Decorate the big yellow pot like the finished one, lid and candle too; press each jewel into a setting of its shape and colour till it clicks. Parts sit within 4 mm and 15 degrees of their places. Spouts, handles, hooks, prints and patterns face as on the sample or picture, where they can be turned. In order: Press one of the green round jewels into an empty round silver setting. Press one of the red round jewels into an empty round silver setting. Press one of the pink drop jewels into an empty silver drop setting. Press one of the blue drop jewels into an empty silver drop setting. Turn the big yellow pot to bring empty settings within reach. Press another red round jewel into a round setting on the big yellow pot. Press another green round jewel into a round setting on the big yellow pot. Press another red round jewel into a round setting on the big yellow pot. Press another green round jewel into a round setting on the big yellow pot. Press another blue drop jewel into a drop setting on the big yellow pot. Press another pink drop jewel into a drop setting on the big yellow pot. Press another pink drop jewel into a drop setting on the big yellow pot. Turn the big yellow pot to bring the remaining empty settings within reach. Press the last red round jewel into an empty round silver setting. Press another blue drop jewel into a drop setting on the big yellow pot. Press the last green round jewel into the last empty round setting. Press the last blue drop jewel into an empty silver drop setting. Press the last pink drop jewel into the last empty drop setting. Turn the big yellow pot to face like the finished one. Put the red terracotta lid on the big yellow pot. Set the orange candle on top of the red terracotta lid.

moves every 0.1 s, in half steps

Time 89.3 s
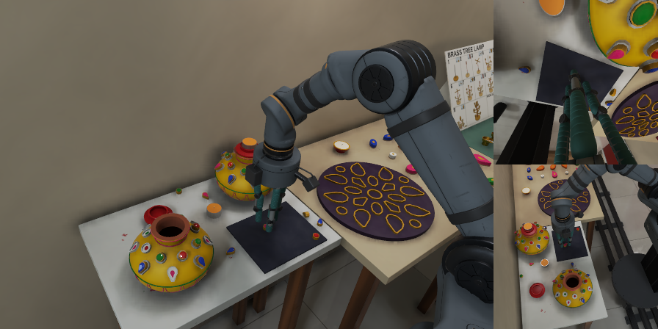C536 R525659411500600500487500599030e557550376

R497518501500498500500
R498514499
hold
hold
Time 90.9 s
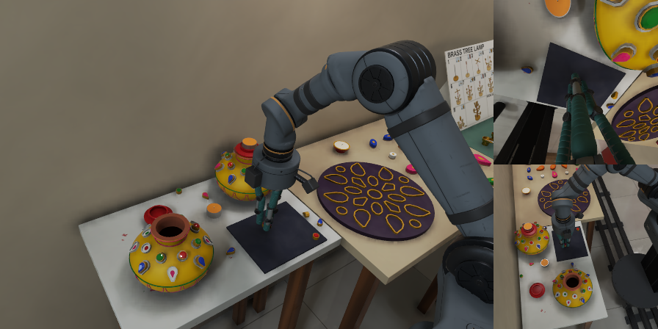C536 R524658410497600500484499599014e558550376

R480464475502488522500
R473468470502484527500
R472470467503480529500
R472472467502480531500
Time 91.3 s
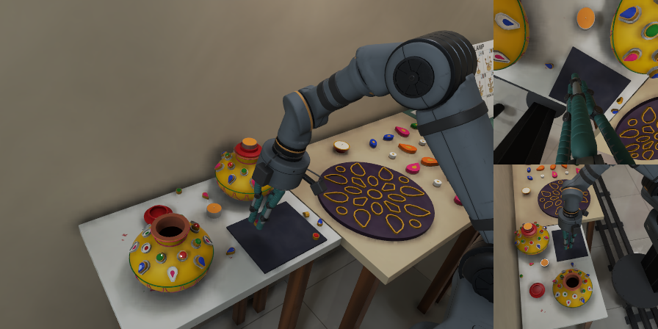C536 R518651404477597501472492596014e566544369

R472474467502482531500
R470476466502482531500
R469478466501480530500
R469478466501480530500
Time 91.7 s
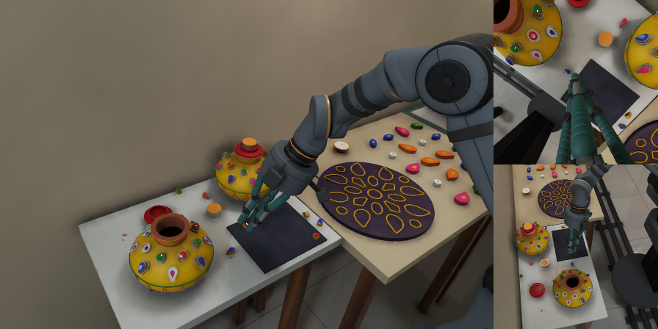C536 R512646396456590498462483591014e574542363

R469480466502480531500
R467480465502480533500
R467480465502480533500
R464484466502482531500
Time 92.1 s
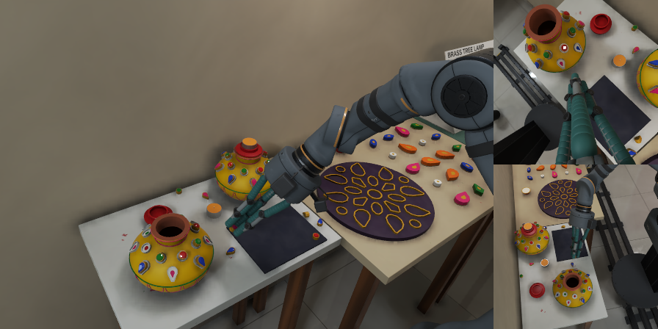C536 R505642389437578492454472584014e579545360

R462488465502482531500
R462494472503484525500
R467502480500490515500
R477508488
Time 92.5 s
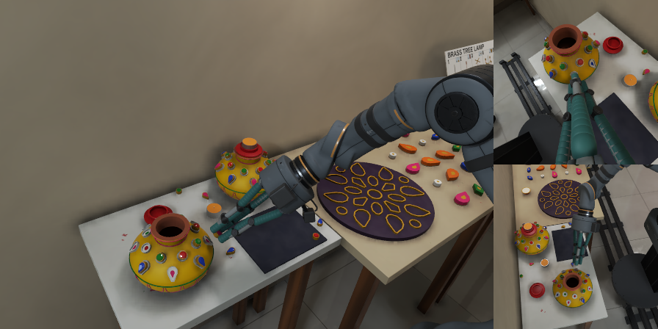C536 R498641383427568487452464580014e578550359

R490506494499500502500
hold
hold
hold
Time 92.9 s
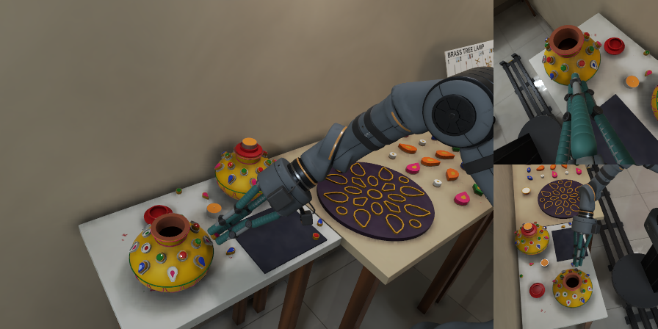C536 R497641383427567487452463580014e578551359

R494502500499500502500
R487506499501500503500
R486508498501500503500
R490508498
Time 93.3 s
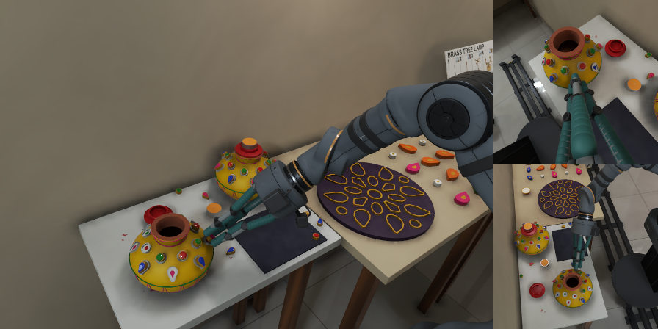C536 R494643383426566487452462580014e576553359

R492508499
R490510498
R488512497
R484514498
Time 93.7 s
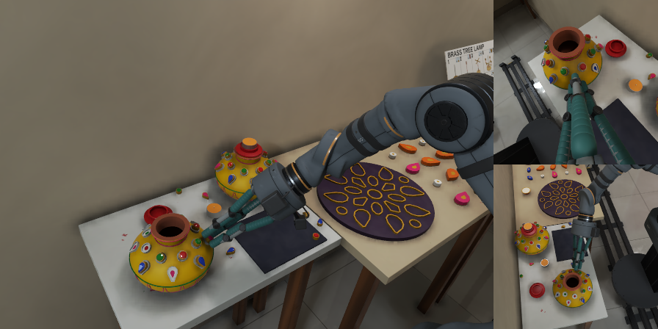C536 R494643383426566487453462580014e575554360

R484516498
R486514497
R493508497
R498504499
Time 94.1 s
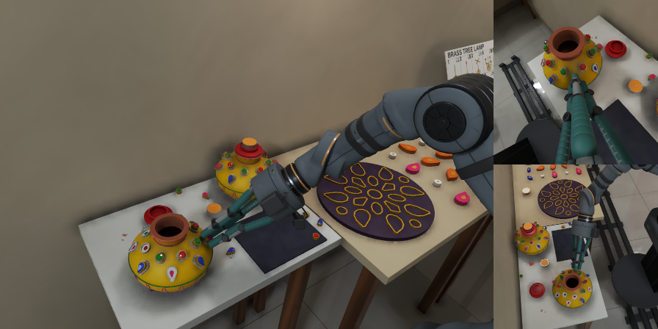C536 R493643383426566488453462580014e575554360

R499504497
hold
hold
R499502497499500497512
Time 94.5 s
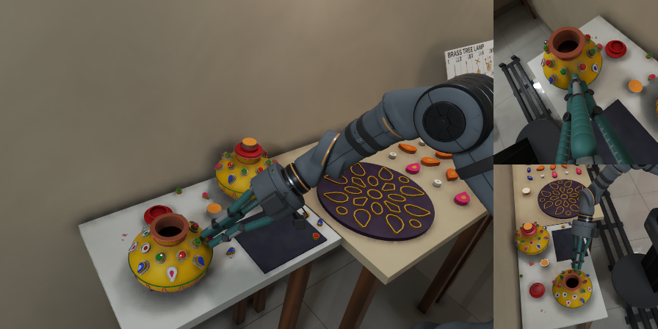C536 R493644383426566488453462580014e575554359

R501502498
hold
R504498502
R516494513501498498500
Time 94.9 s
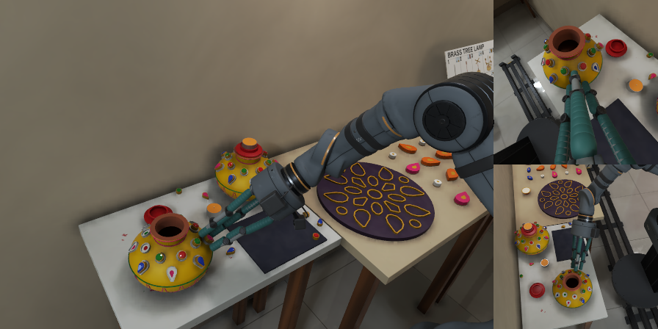C536 R494643383427567487452463580026e575553359

R526492528502498494500
R518500551509496484500
R503514568513492473500
R486524576515492467500
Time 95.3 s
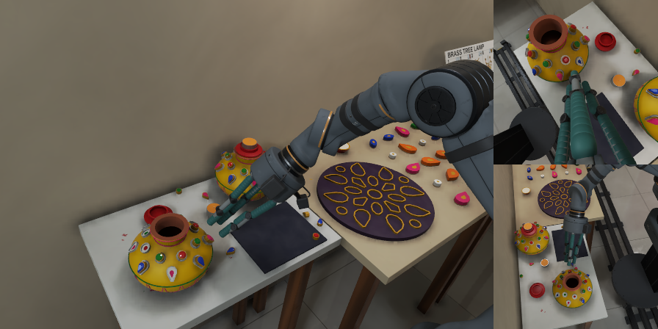C536 R497645394437577489444465575026e574551365

R476526576518492466500
R472522575518492466500
R468522573518492466500
R467524575518494466500e419524534
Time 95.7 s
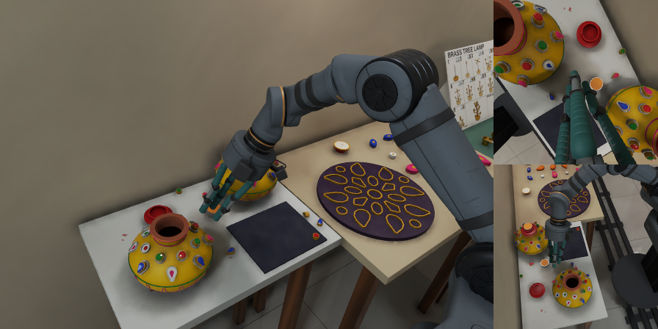C536 R491650410458591495431472567026e559552375

R467522575520494467500e416532531
R472520575520494467500e415532528
R474522576520492467500e411534529
R483522575517492468500
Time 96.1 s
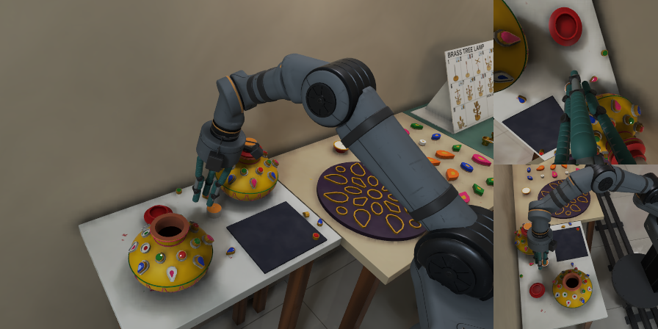C536 R485654426481598506422482559026e541560383

R491520570516494472500
R500518554511496483500
R505516536507498492500
R505510519
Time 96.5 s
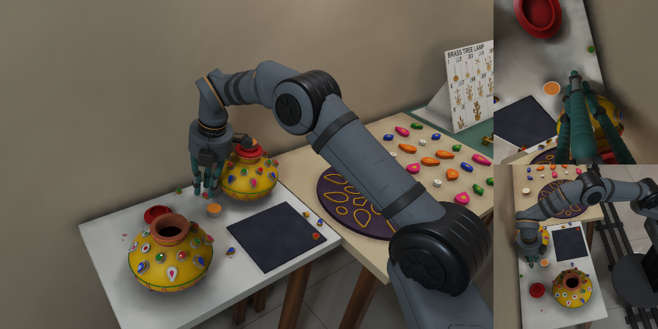C536 R486658437492599511418487556026e531567387

R501504507
hold
hold
R503514503506500502500
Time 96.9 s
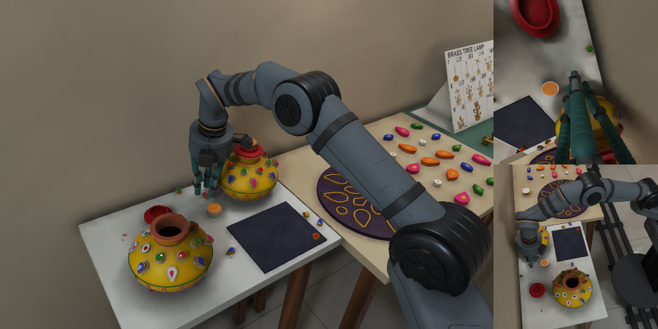C536 R485658437492599513418486556026e531568388

R506524507510500506500
R507524505509500506500
R503516503
R497510501
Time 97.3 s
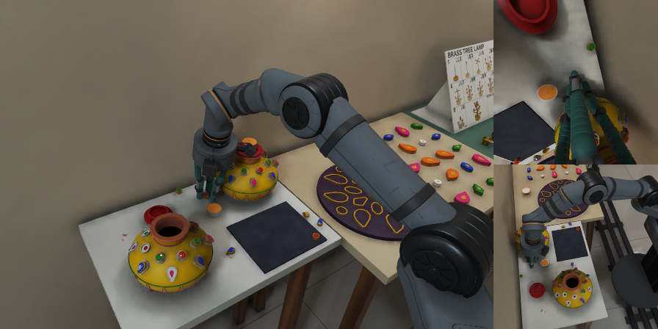C536 R487663438489598517419481555026e533568387

hold
hold
R497504501
R496506500
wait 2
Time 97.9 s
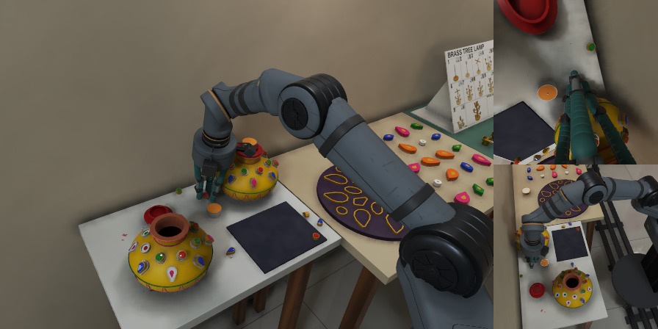C536 R487663438489598517419482555026e533569387

R495506502502498501474
hold
hold
hold
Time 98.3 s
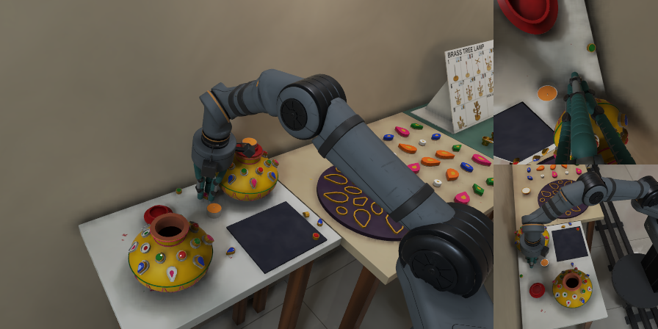C536 R486663438490598518418481555018e533569387

hold
hold
hold
hold
